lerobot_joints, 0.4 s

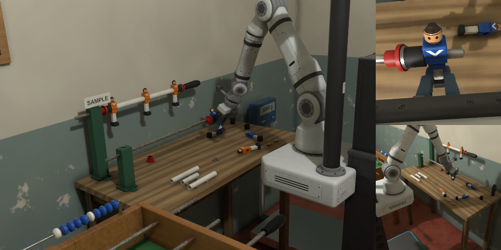R joints 10 30 126 -54 -10 -140, 581 -66 108, 50 4 -86, 8 -100 0, 17. Torso joints 526. Base. Camera -644 1293 692, 69 -65 -30, -70 -71 -5
{"j1.pos": 10.5, "j2.pos": 29.8, "j3.pos": 126.4, "j4.pos": -54.0, "j5.pos": -9.6, "j6.pos": -139.5, "grip.pos": 15, "t1.pos": 525.7, "forward.pos": 0.0, "left.pos": 0.0, "turn_left.pos": 0.0}

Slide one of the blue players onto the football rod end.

{"j1.pos": 10.5, "j2.pos": 29.8, "j3.pos": 126.5, "j4.pos": -52.5, "j5.pos": -9.6, "j6.pos": -140.6, "grip.pos": 55, "t1.pos": 525.7, "forward.pos": 0.0, "left.pos": 0.0, "turn_left.pos": 0.0}
